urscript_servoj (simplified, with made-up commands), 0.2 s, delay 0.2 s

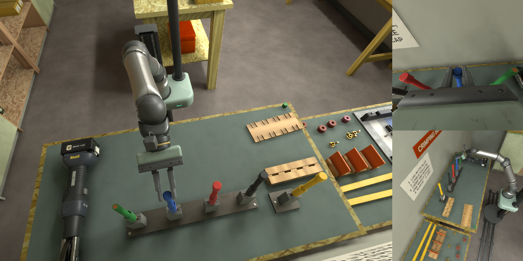R joints 14 33 29 52 -25 41 12, 809 -2 1398, 85 0 -53, 0 -100 0, 22. Torso joints 578. Base. Camera 958 38 1938, -51 12 -85, 21 98 1
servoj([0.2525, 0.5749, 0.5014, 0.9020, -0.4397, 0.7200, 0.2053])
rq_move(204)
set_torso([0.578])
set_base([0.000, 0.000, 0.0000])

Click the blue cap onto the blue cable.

servoj([0.2560, 0.5716, 0.4981, 0.9239, -0.4393, 0.7027, 0.2101])
rq_move(227)
